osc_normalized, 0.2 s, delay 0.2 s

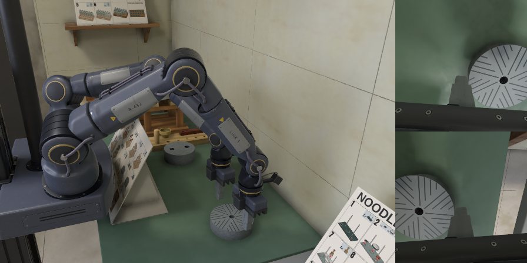R 527 -321 64, 0 0 -100, 10 -100 0, 0. L 511 -153 65, 0 0 -100, 10 -99 0, 0. Base. Camera 105 -1015 726, 32 85 -41, 94 -35 1

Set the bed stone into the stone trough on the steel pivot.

[0.003, 0.001, -0.121, 0.000, 0.000, 0.000, 1.00, 0.001, -0.002, -0.126, 0.001, -0.006, -0.007, 0.99, 0.000, 0.000, 0.000]
